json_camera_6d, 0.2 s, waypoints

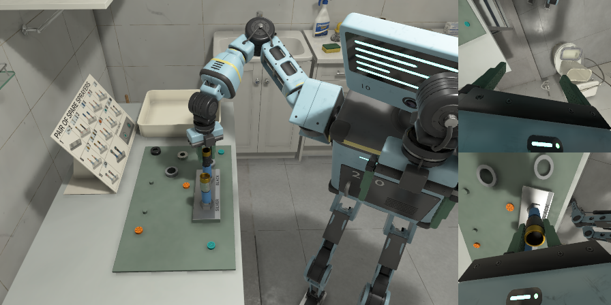R -78 15 1185, 0 76 65, 90 -28 33, 34. L 298 94 606, 0 77 64, 85 33 -40, 110. Base. Camera 912, 0 -77 -64
{"right": {"position": [-0.078, 0.015, 1.185], "rotation": [-0.435, -0.581, 0.688, 0.900, -0.283, 0.331], "gripper": 0.034}, "left": {"position": [0.298, 0.094, 0.606], "rotation": [0.522, -0.548, 0.654, 0.853, 0.332, -0.402], "gripper": 0.110}, "base": [0.000, 0.000, 0.000]}

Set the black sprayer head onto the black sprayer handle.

{"right": {"position": [-0.079, 0.016, 1.187], "rotation": [-0.084, -0.644, 0.761, 0.996, -0.057, 0.061], "gripper": 0.029}, "left": {"position": [0.298, 0.094, 0.606], "rotation": [0.522, -0.548, 0.654, 0.853, 0.332, -0.402], "gripper": 0.110}, "base": [0.000, 0.000, 0.000]}
